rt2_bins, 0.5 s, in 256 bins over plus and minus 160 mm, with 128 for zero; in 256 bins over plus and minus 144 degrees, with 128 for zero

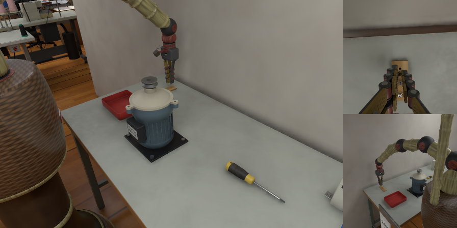R 761 286 58, -1 0 -100, 21 -98 0, 7. Base. Camera 278 -806 623, 33 76 -55, 90 -43 -5

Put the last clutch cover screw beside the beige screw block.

0 129 127 113 128 128 128 243 128 128 128
